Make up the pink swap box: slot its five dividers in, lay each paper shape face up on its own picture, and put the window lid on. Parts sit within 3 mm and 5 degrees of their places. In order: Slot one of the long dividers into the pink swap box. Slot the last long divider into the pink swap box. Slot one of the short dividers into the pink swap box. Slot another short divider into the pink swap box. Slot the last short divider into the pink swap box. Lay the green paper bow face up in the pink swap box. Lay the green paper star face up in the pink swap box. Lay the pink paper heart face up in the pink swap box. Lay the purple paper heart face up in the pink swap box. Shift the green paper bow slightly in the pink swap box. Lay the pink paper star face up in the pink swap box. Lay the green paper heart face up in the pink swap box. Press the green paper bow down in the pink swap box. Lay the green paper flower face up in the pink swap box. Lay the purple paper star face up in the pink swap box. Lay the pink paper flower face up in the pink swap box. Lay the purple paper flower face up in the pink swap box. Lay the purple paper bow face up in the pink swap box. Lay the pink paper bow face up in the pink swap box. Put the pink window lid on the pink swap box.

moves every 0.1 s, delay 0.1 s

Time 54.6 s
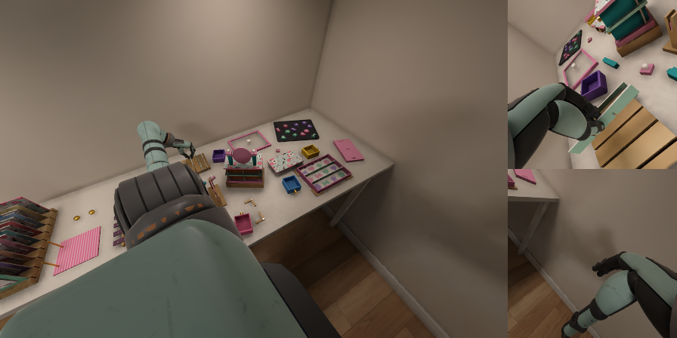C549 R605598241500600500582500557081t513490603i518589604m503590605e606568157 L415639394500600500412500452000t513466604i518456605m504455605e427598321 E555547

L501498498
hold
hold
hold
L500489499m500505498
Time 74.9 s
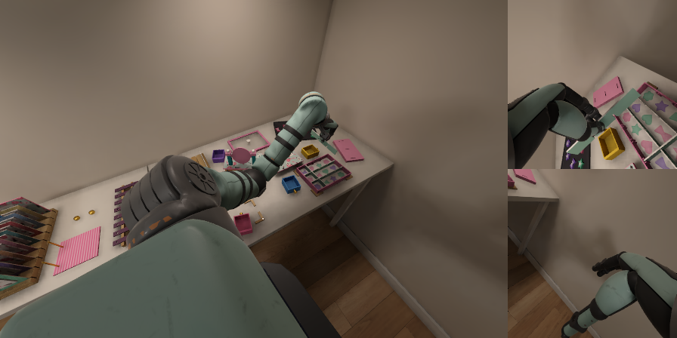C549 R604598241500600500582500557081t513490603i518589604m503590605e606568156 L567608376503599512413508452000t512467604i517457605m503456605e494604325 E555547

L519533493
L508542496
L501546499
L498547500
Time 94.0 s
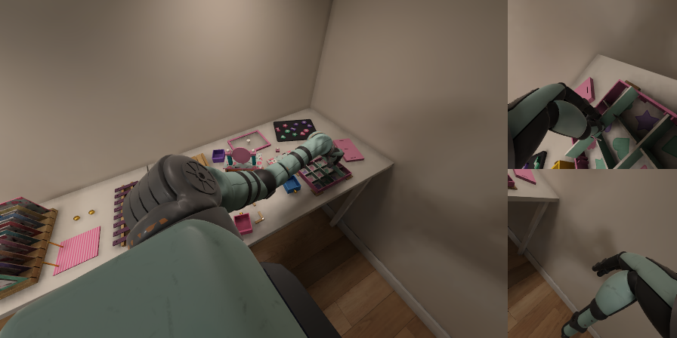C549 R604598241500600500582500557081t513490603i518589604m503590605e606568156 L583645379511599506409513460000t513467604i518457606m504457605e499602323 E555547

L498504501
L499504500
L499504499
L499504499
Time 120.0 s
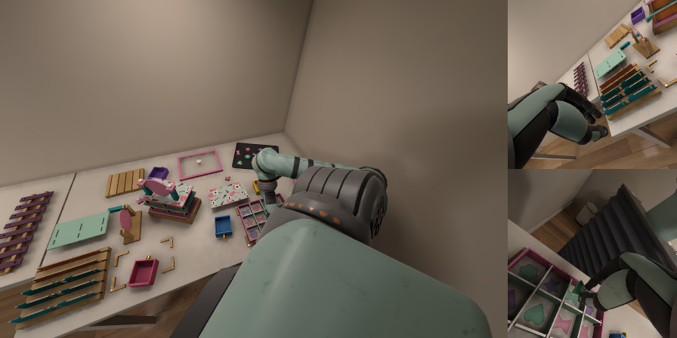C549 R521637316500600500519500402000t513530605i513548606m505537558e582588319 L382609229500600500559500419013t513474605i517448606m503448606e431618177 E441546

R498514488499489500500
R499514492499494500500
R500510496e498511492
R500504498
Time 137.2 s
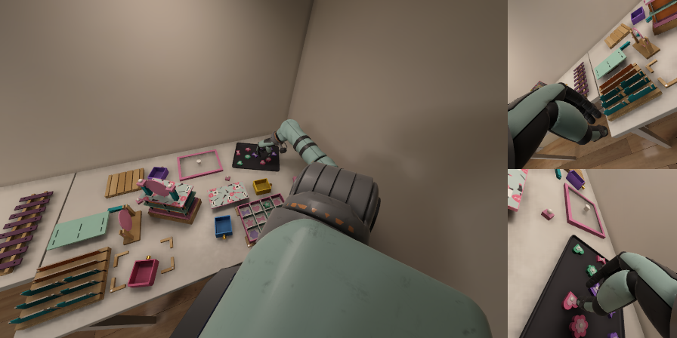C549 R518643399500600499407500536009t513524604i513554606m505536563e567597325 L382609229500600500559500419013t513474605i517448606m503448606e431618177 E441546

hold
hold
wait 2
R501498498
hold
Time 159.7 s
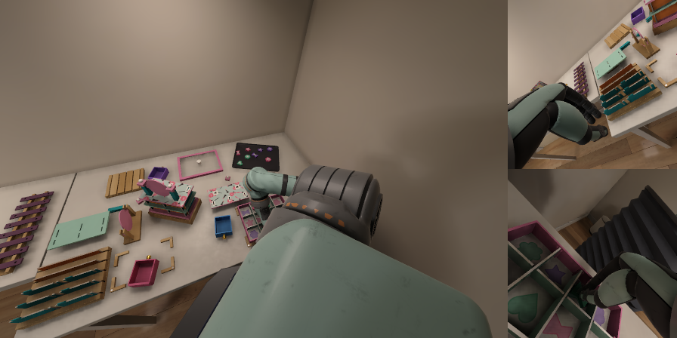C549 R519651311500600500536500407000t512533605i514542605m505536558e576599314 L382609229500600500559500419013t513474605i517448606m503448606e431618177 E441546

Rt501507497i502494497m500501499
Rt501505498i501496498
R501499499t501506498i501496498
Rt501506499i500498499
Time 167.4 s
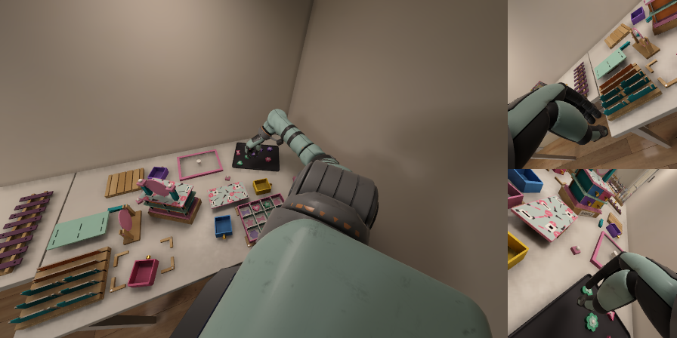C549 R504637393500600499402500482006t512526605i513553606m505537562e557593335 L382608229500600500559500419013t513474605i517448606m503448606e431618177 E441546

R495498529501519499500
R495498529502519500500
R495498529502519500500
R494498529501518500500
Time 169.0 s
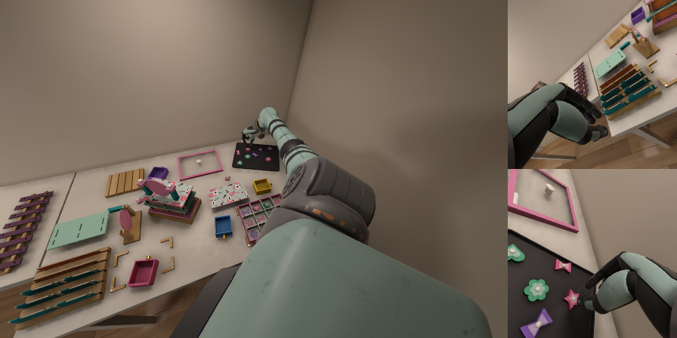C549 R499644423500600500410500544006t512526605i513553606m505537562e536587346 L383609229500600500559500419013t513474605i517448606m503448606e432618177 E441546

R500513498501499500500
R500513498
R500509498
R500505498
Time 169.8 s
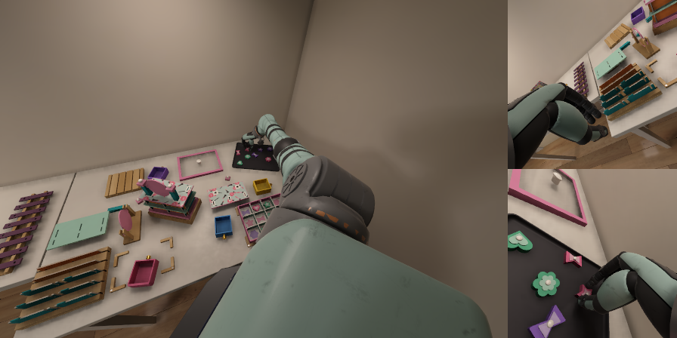C549 R499652423500600501410500543006t512526605i513553606m505537562e531587346 L383609229500600500559500419013t513474605i517448606m503448606e432618177 E441546

Rt501507500i501493500
Rt501503499i501495499
Rt501506498i501494498
Rt501509497i502491497m500500497
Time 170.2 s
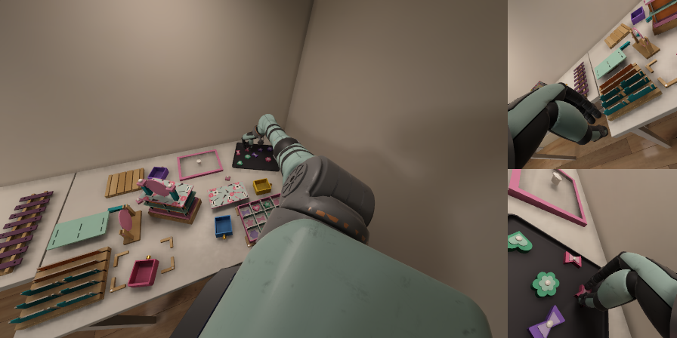C549 R499652423500600501410500543002t513528605i513550606m505537562e531587346 L383609229500600500559500419013t513474605i517448606m503448606e432618177 E441546

Rt500510497i501491497
Rt500510497i501490497
Rm500500497
hold
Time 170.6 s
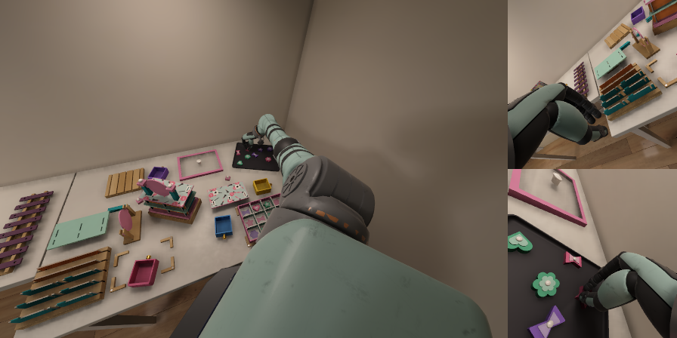C549 R499652423500600501410500543000t513531604i514546605m505537560e531587347 L383609229500600500559500419013t513474605i517448606m503448606e432618177 E441546

R501498499m500500497
R501495499
R501490499i501493498m500500497
R500483499t500506499i501496499
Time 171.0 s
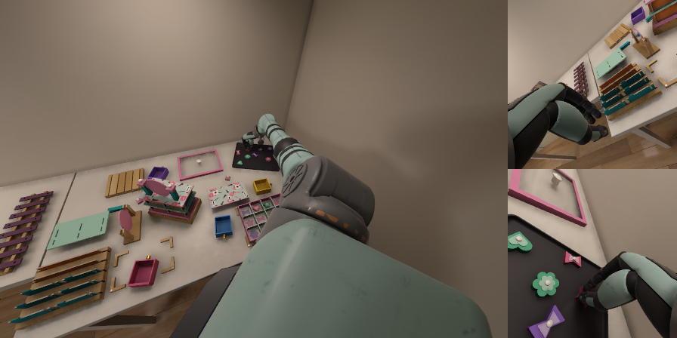C549 R499651423500600500410500543000t513531604i514546605m505537556e533587346 L383609229500600500559500419013t513474605i517448606m503448606e432618177 E441546

R500479498500500501500t500505499m500500499
R500481498m500500501
R501487498m500500502
R500492498
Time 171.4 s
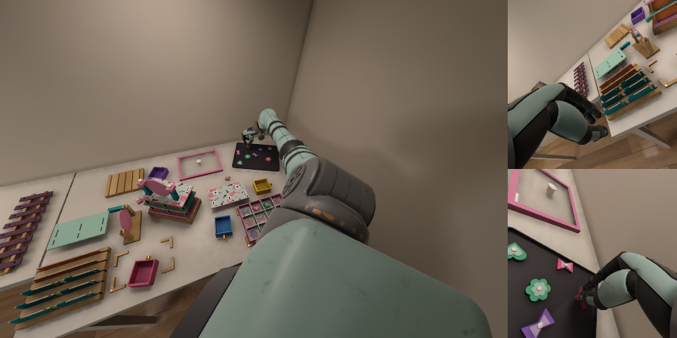C549 R499644423500600501410500543000t513532605i514546606m505537555e536588345 L383608229500600500559500419013t513474605i517448606m503448606e431618177 E441546

hold
hold
hold
R501493494500499500500
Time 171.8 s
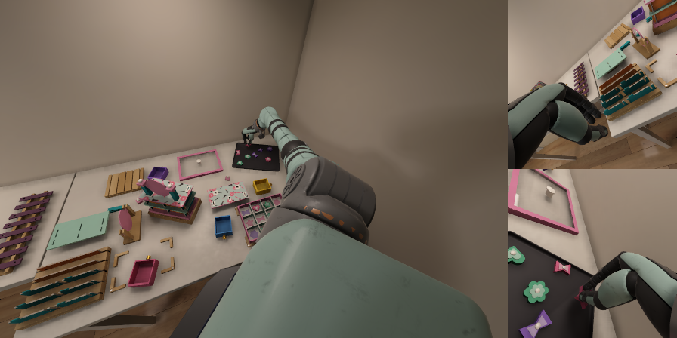C549 R499643423500600500410500543000t513532605i514546606m505537556e537588345 L383609229500600500559500419013t513474605i517448606m503448606e432618177 E441546

R501488488500498500500
R502484479500496500500
R502484470500494500500
R502490461500492500500t500505498i500494497
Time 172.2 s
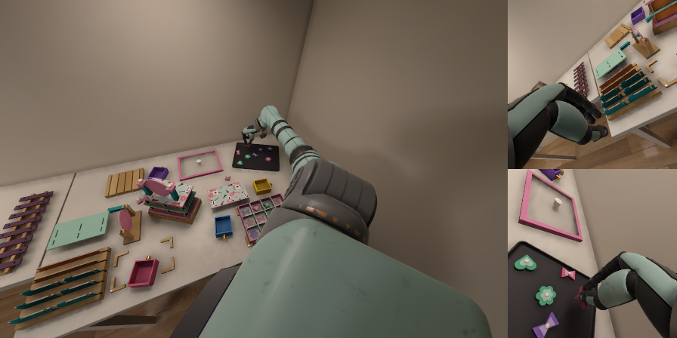C549 R499638416500600501408500539000t513532605i514546606m505537556e544591342 L383609229500600500559500419013t513474605i517448606m503448606e432618177 E441546

R503496455500491500500t500506498
R503498453499491501500t500507497i501493497m500500499
R503498453499491501500t501509497i502492497m500500498
R503498452499490500500
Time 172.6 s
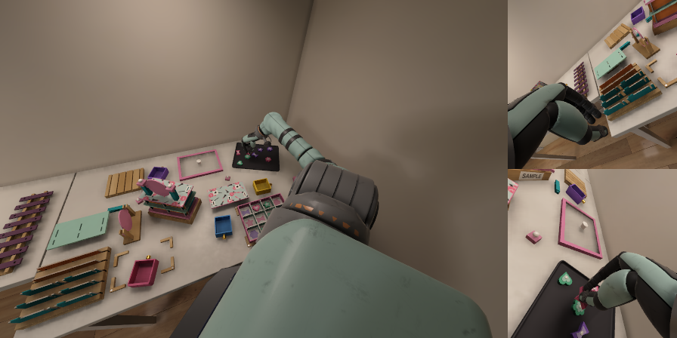C549 R500637395500600501403500525000t513531604i514546605m505537556e562596330 L382609229500600500559500419013t513474605i517448606m503448606e431618177 E441546

R503499452499490500500m500500498
R502499452499490500500m500501498
R502499453499490500500e519504477
R503499453499490501500e517505476
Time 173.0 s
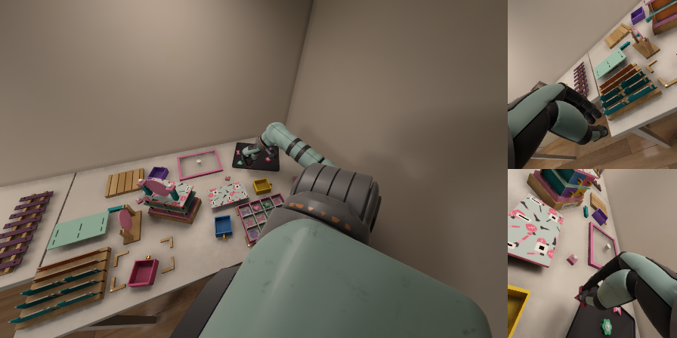C549 R501637377501600501401500512000t514531604i515546605m506538553e570597322 L382609229500600500559500419013t513474605i517448606m503448606e431618177 E441546

R503498452499491501500
R503498452499491500500
R503499453499490500500
R503499453499490500500
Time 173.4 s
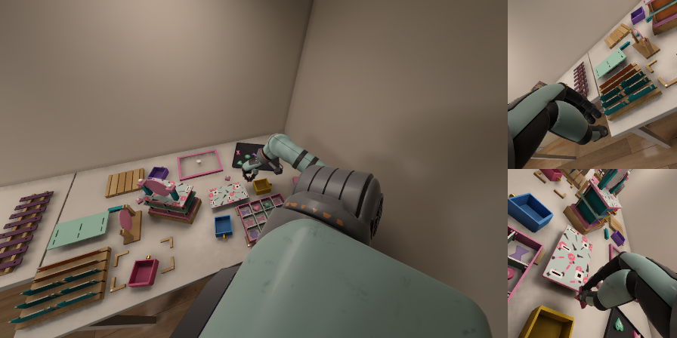C549 R502637356500600501400500498000t514531604i515546605m505538553e578598312 L382609229500600500559500419013t513474605i517448606m503448606e431618177 E441546

R502499452499490500500e512501477
R502499453500490500500
R502499453500491500500
R502500455499491500500
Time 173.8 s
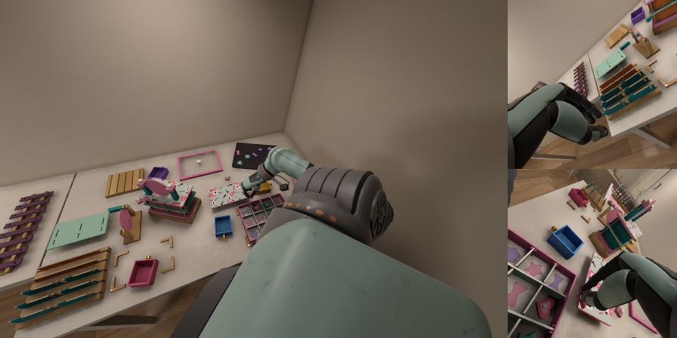C549 R503637333500600501402500482000t514531604i515546605m505538553e586598299 L382609229500600500559500419013t513474605i517448606m503448606e431618177 E441546

R502502459499491500500e507501478
R502509468499493500500
R501517477499495500500
R500520486
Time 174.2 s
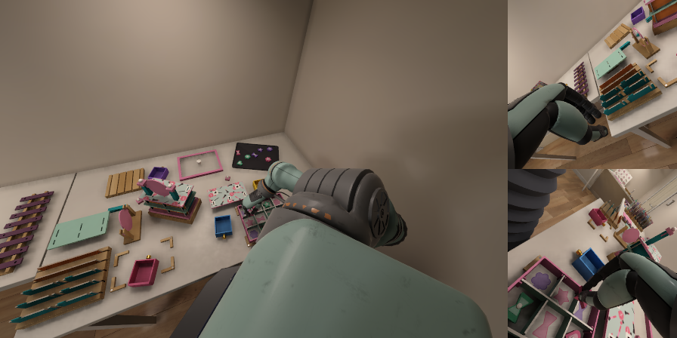C549 R504640319500600500404500472000t514531604i515546605m505538553e587598292 L382609229500600500559500419013t513474605i517448606m503448606e431618177 E441546

R501520494
R501517498
R500511499
R500505500
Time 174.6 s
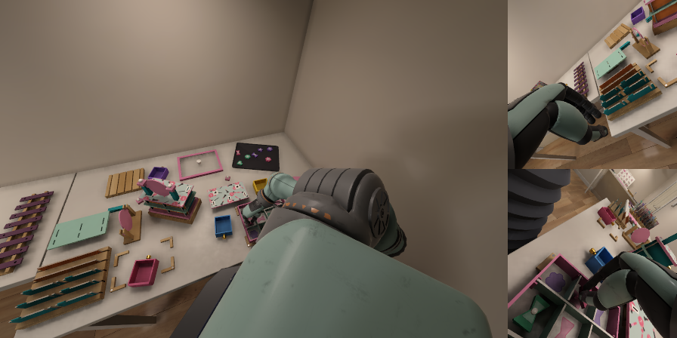C549 R504649317500600500404500471000t514531604i515546605m505538553e586601286 L382609229500600500559500419013t513474605i517448606m503448606e431618177 E441546

hold
hold
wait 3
R500499501
hold
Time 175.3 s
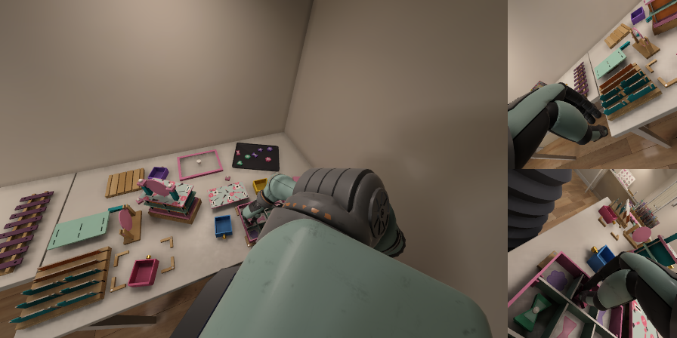C549 R504650317500600500404500471000t514531604i515546605m505538553e585602286 L382609229500600500559500419013t513474605i517448606m503448606e431618177 E441546

hold
R500498499
Re499502497
hold
hold
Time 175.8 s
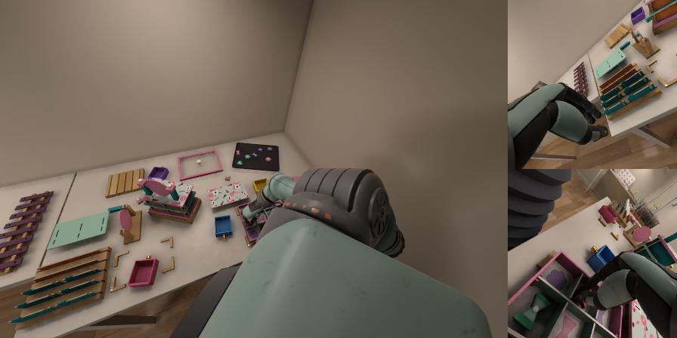C549 R504650317500600500404500471000t514531604i515546605m505538553e585602286 L382609229500600500559500419013t513474605i517448606m503448606e431618177 E441546

R500500500
R500502500
R500503499
R500503499
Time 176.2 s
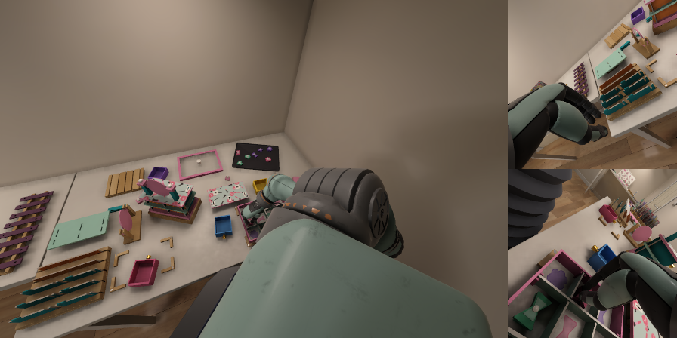C549 R504651317500600500404500471000t514531604i515546605m505538553e584603285 L382609229500600500559500419013t513474605i517448606m503448606e431618177 E441546

R500501499501499500500t500506498i500494498m500499502
Rt499501499i499500499m500500505
R501499500500500500500t499497500i499504500m500498506
Ri499504500m500500503
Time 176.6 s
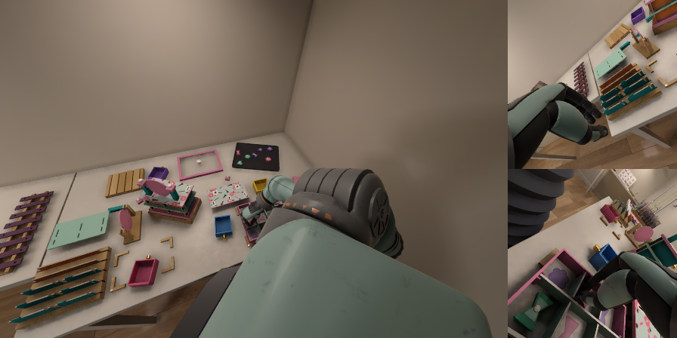C549 R504652317500600501405500470000t513531604i514547605m506537556e584603285 L382609229500600500559500419013t513474605i517448606m503448606e431618177 E441546

Rt499497501m500500502
R500497499t500498500m500500502
R500494499t500499500i499502500m500500502
R500489500m500500502
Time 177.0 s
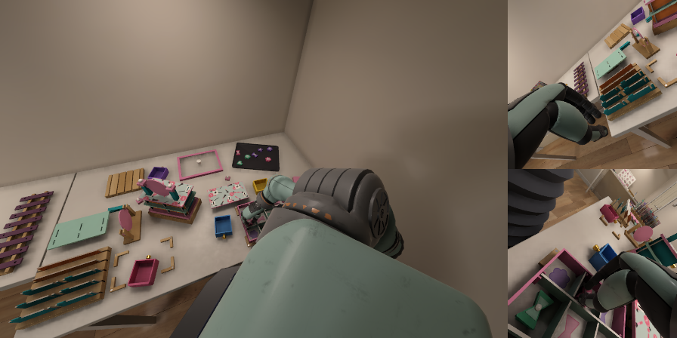C549 R504651317500600500404500470003t513528604i513550605m506537560e584602285 L382609229500600500559500419013t513474605i517448606m503448606e431618177 E441546

R500482500m500500502
R499476502t500497500i500503500e505494509
R498474511500503500500t500496500i500504500
R496476521500506500500t500496500
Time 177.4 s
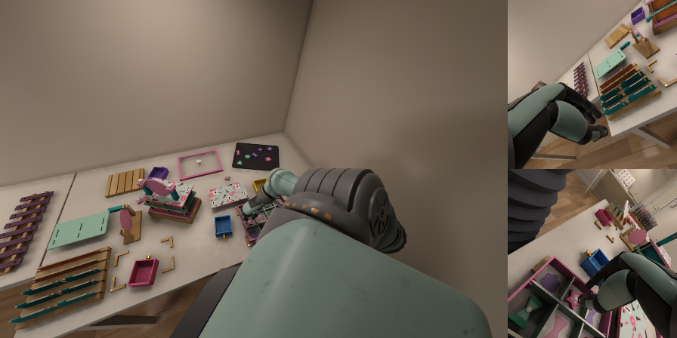C549 R503643318500600500404500471005t512527604i513552605m506537562e586600288 L382609229500600500559500419013t513474605i517448606m503448606e431618177 E441546

R494483534500509501500
R492491544500511500500
R491495549500512500500e485505527
R491497551501513500500
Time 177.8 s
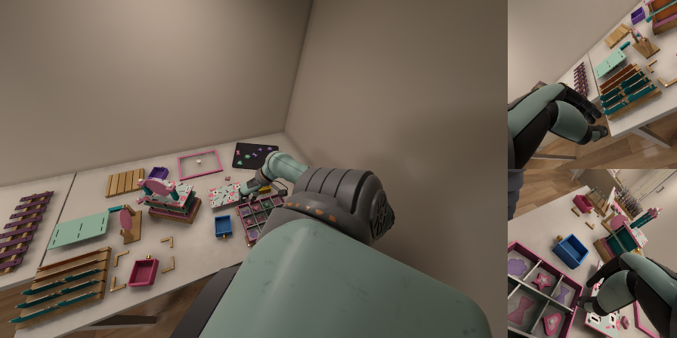C549 R500637335500600500401500485009t512524604i513555605m506537562e584599300 L382609229500600500559500419013t513474605i517448606m503448606e431618177 E441546

R491499550501514500500
R491499550501514500500
R491499550501513500500e478504523
R491499550501513500500e476504523
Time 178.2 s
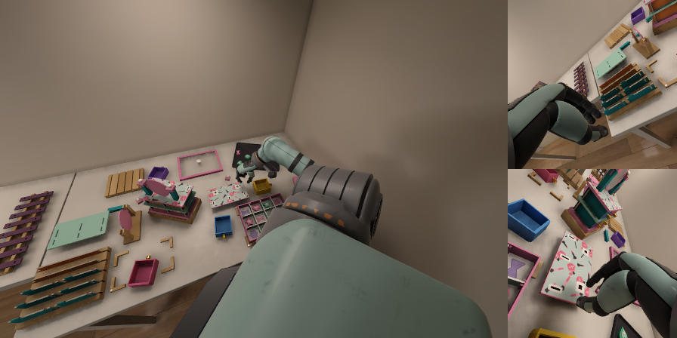C549 R496637357500600500400500506009t512524604i513555605m506537562e577600311 L382609229500600500559500419013t513474605i517448606m503448606e431618177 E441546

R491499549501513500500e476503523
R491499550501513500500e475501523
R491499550501513500500e473500523
R492501547501513500500
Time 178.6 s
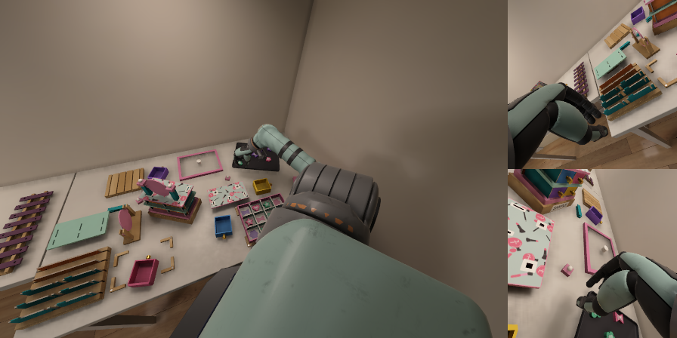C549 R492637380500600499403500525009t512524604i513555605m506537562e566601322 L382609229500600500559500419013t513474605i517448606m503448606e431618177 E441546

R493508539501511500500
R495514529502508499500
R497514516502504499500
R499510505501502500500
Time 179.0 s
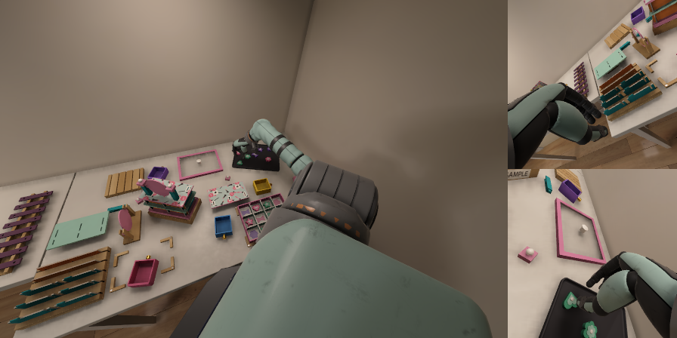C549 R490641396500600500408500538009t512524604i513555605m506537562e555601330 L383608229500600500559500419013t513474605i517448606m503448606e431618177 E441546

R501505500
hold
hold
hold
hold
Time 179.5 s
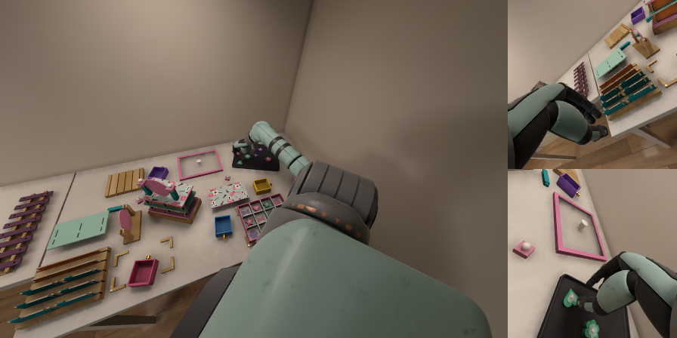C549 R490643397500600500408500539009t512524604i513555605m506537562e553602330 L383608229500600500559500419013t513474605i517448606m503448606e431618177 E441546

R500498498
hold
R500498498
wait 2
R501505498
R501511498
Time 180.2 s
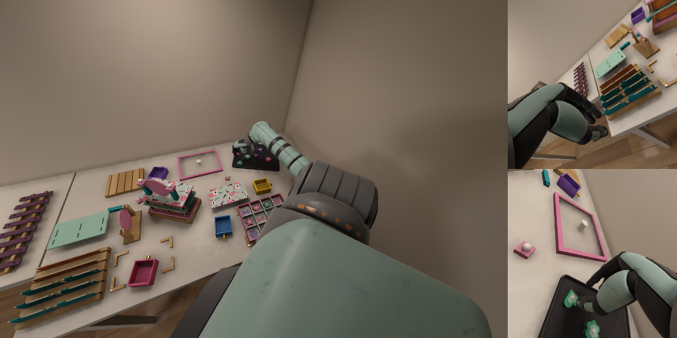C549 R489644397500600500408500539009t512524604i513555605m506537562e553602330 L383608229500600500559500419013t513474605i517448606m503448606e431618177 E441546

R500514498
R500513499
R501510499
R500506498
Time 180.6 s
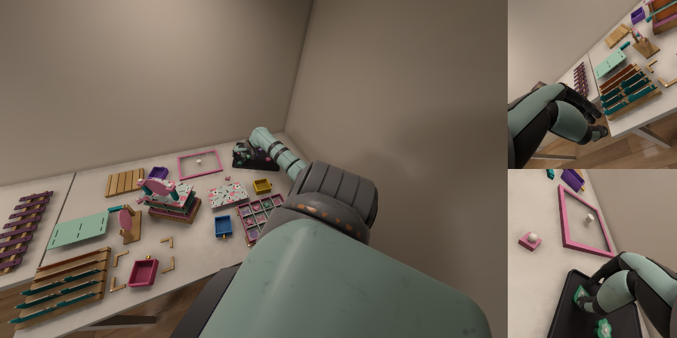C549 R490650396500600500408500539009t512524604i513555605m506537562e551604328 L383608229500600500559500419013t513474605i517448606m503448606e431618177 E441546

R500502499
hold
hold
Rt501503500i500498500
Rt500505500i500496500
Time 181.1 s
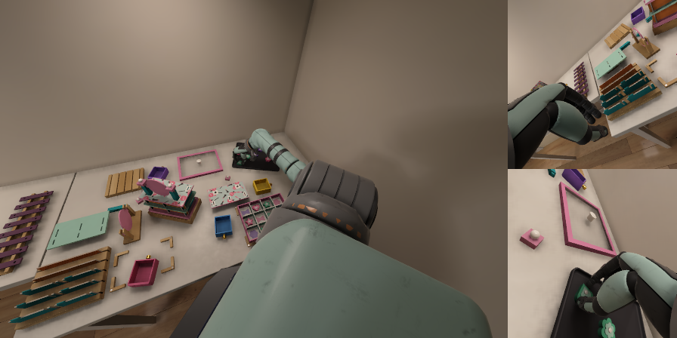C549 R489652397500600500408500539009t512524604i513555605m506537562e551604328 L382608229500600500559500419013t513474605i517448606m503448606e431618177 E441546

hold
Rt500504500i500496500
Rt500504500i500501500
Rt500501500i500499500
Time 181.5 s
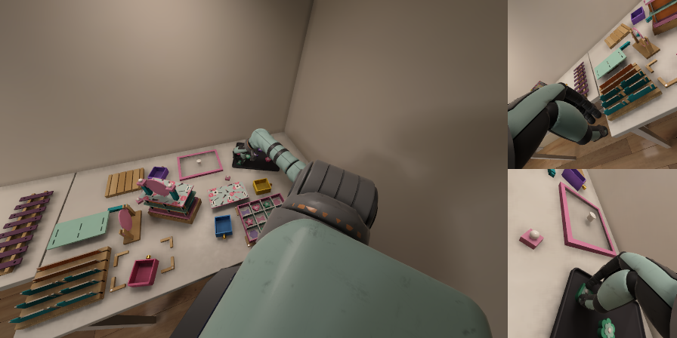C549 R489652397500600500408500539003t512528605i513552605m506537562e551604328 L382608229500600500559500419013t513474605i517448606m503448606e431618177 E441546

Rt501505498i501495498m500500499
Rt501507497i501491497m500500497
hold
Ri501492498m500500497
Rm500500497
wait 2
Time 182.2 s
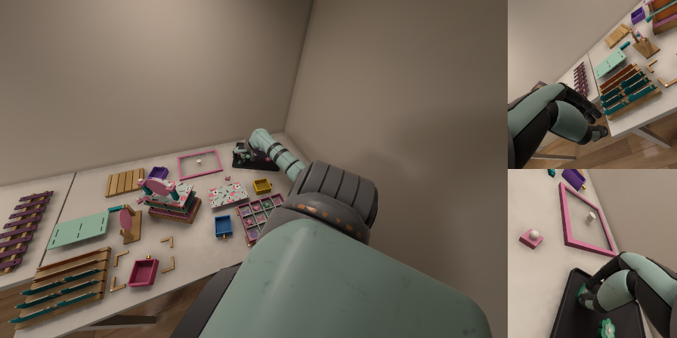C549 R489652397500600500408500539004t513528604i513552605m506537558e551604328 L382608229500600500559500419013t513474605i517448606m503448606e431618177 E441546

R501496499m500500497
R501491498
R500483499t501506498i501494498
R500479499t500504499i500496499
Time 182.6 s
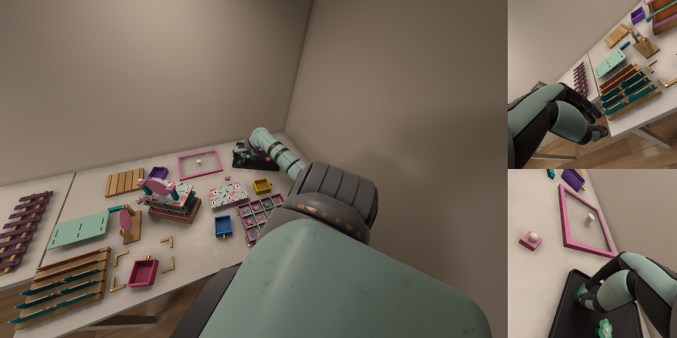C549 R490649396500600500408500539004t513528604i513551605m506537555e551604328 L383608229500600500559500419013t513474605i517448606m503448606e431618177 E441546

R501482499t500503499m500500501
R501487499
R500492499m500500502
hold
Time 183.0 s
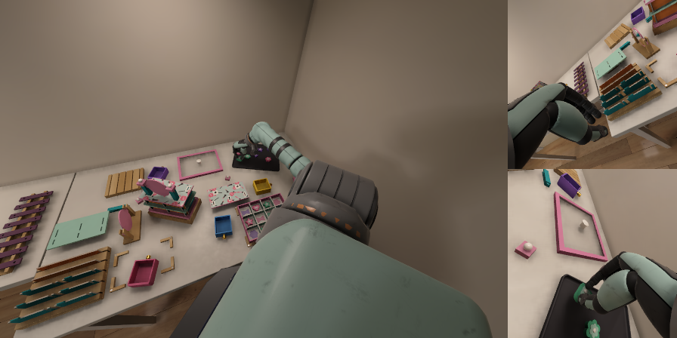C549 R490643396500600500408500540004t513528604i513551605m506537556e554601330 L383608229500600500559500419013t513474605i517448606m503448606e431618177 E441546

hold
hold
R502493496500498500500e500500499
R504488492500495500500
R506485487500492500500
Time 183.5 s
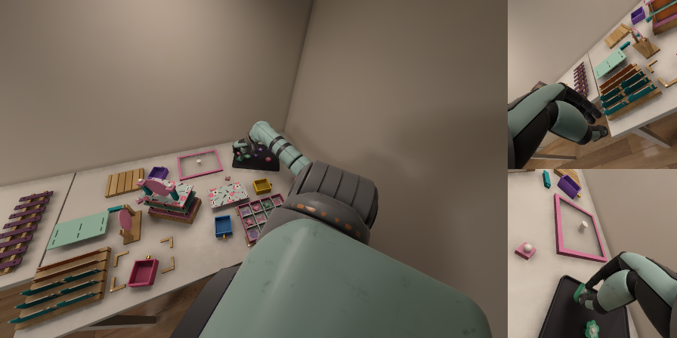C549 R490642396500600500408500538004t513528604i513551605m506537556e554601329 L382609229500600500559500419013t513474605i517448606m503448606e432618177 E441546

R509484482500489500500
R512489477500485500500
R514495473500483500500
R515498472500481500500t500505499i501495498
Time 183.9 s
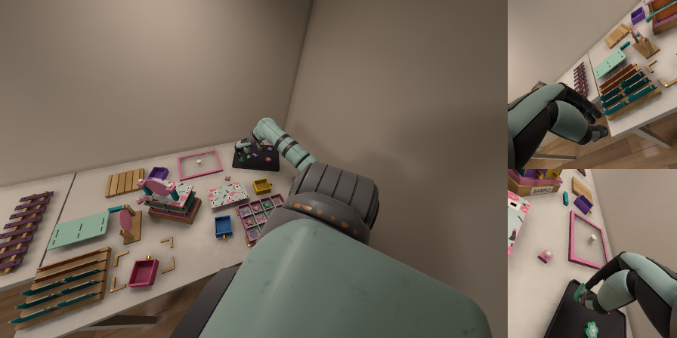C549 R493637389500600501403500522004t513528604i513551605m506537556e560599328 L382609229500600500559500419013t513474605i517448606m503448606e432618177 E441546

R515498471499481500500t500506499i501494498m500500499
R515499471499481500500t500507498
R515499471499481500500t501508498i501493498m500500498e513498491
R515499471499480500500m500500498e513498491
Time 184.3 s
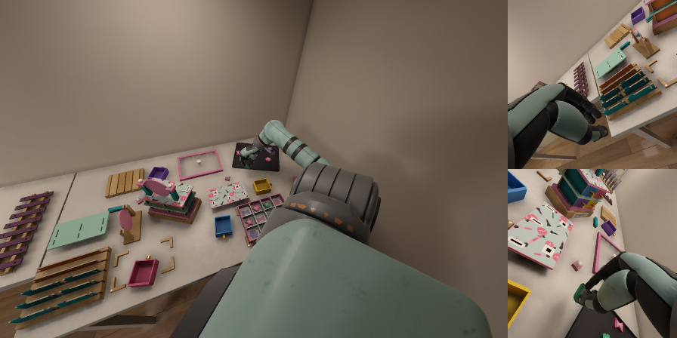C549 R500637377500600501400500494004t513528604i513551605m506537556e568598324 L382609229500600500559500419013t513474605i517448606m503448606e431618177 E441546

R515499471500480500500e514496492
R516498471500481500500m500501498e514494492
R516498471499481500500e513494492
R515499471499481500500
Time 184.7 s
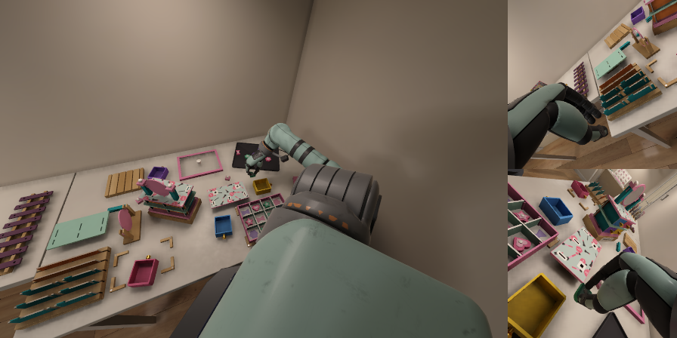C549 R506637364500600501406500465004t513528604i513551605m506537554e574596320 L382609229500600500559500419013t513474605i517448606m503448606e431618177 E441546

R515499471499481499500
R515499471500481499500
R515499471500480500500
R515498471499480500500
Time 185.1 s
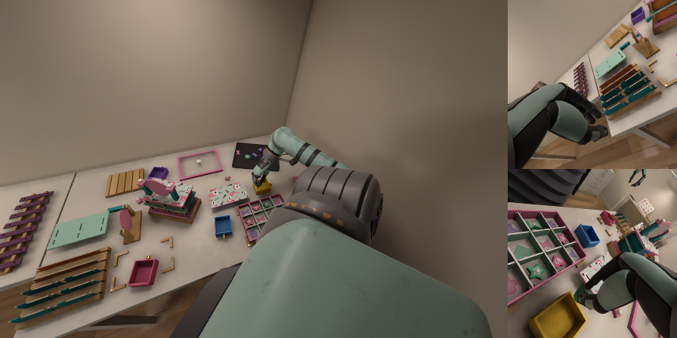C549 R514637350500600501422501437004t513528604i513551605m506538553e581592315 L382609229500600500559500419013t513474605i517448606m503448606e431618177 E441546

R515499471499481500500
R515499471499481500500
R515499471499481500500e509494492
R514500473500482500500e508496491
